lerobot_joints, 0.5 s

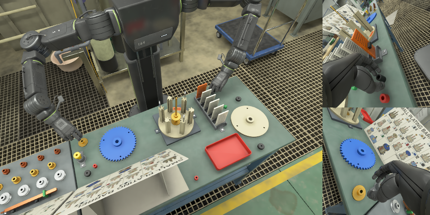R joints 111 120 -124 108 102 -50 -46, 315 -492 86, 0 1 -100, 88 47 0, 29, tips 12 19 104, 20 60 106, 5 60 105, -8 33 55, -18 33 50. L joints 86 75 -125 120 96 -26 -43, 358 228 26, 0 0 -100, -30 96 0, 23, tips 13 -21 105, 20 -57 106, 5 -57 105, -8 -34 55, -18 -32 50. Torso joints 769. Base. Camera 837 -281 824, -53 21 -82, 44 90 -6
{"right_j1.pos": 111.5, "right_j2.pos": 119.6, "right_j3.pos": -124.4, "right_j4.pos": 108.4, "right_j5.pos": 101.6, "right_j6.pos": -50.1, "right_j7.pos": -46.2, "right_grip.pos": 35, "right_thumb_x.pos": 12.3, "right_thumb_y.pos": 18.9, "right_thumb_z.pos": 104.4, "right_index_x.pos": 19.7, "right_index_y.pos": 60.4, "right_index_z.pos": 105.8, "right_middle_x.pos": 5.1, "right_middle_y.pos": 59.9, "right_middle_z.pos": 105.4, "right_ring_x.pos": -8.0, "right_ring_y.pos": 33.4, "right_ring_z.pos": 55.5, "right_little_x.pos": -17.5, "right_little_y.pos": 33.2, "right_little_z.pos": 49.6, "left_j1.pos": 86.4, "left_j2.pos": 74.8, "left_j3.pos": -125.0, "left_j4.pos": 120.4, "left_j5.pos": 96.4, "left_j6.pos": -25.6, "left_j7.pos": -43.1, "left_grip.pos": 29, "left_thumb_x.pos": 12.9, "left_thumb_y.pos": -21.4, "left_thumb_z.pos": 104.7, "left_index_x.pos": 20.1, "left_index_y.pos": -57.1, "left_index_z.pos": 105.7, "left_middle_x.pos": 5.1, "left_middle_y.pos": -57.3, "left_middle_z.pos": 105.4, "left_ring_x.pos": -8.2, "left_ring_y.pos": -33.7, "left_ring_z.pos": 55.5, "left_little_x.pos": -17.8, "left_little_y.pos": -32.4, "left_little_z.pos": 49.9, "t1.pos": 769.1, "forward.pos": 0.0, "left.pos": 0.0, "turn_left.pos": 0.0}

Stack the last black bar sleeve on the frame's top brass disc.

{"right_j1.pos": 111.5, "right_j2.pos": 119.6, "right_j3.pos": -124.4, "right_j4.pos": 108.4, "right_j5.pos": 101.6, "right_j6.pos": -50.1, "right_j7.pos": -46.2, "right_grip.pos": 36, "right_thumb_x.pos": 12.4, "right_thumb_y.pos": 18.5, "right_thumb_z.pos": 105.2, "right_index_x.pos": 19.7, "right_index_y.pos": 60.4, "right_index_z.pos": 105.8, "right_middle_x.pos": 5.1, "right_middle_y.pos": 59.9, "right_middle_z.pos": 105.4, "right_ring_x.pos": -8.1, "right_ring_y.pos": 34.2, "right_ring_z.pos": 54.8, "right_little_x.pos": -17.3, "right_little_y.pos": 33.2, "right_little_z.pos": 49.7, "left_j1.pos": 85.5, "left_j2.pos": 74.3, "left_j3.pos": -125.1, "left_j4.pos": 119.7, "left_j5.pos": 96.3, "left_j6.pos": -24.6, "left_j7.pos": -43.5, "left_grip.pos": 0, "left_thumb_x.pos": 13.0, "left_thumb_y.pos": -31.0, "left_thumb_z.pos": 104.8, "left_index_x.pos": 20.2, "left_index_y.pos": -44.3, "left_index_z.pos": 105.9, "left_middle_x.pos": 5.1, "left_middle_y.pos": -47.4, "left_middle_z.pos": 105.5, "left_ring_x.pos": -8.2, "left_ring_y.pos": -33.7, "left_ring_z.pos": 55.1, "left_little_x.pos": -17.3, "left_little_y.pos": -32.5, "left_little_z.pos": 49.2, "t1.pos": 769.1, "forward.pos": 0.1, "left.pos": 0.2, "turn_left.pos": 0.0}
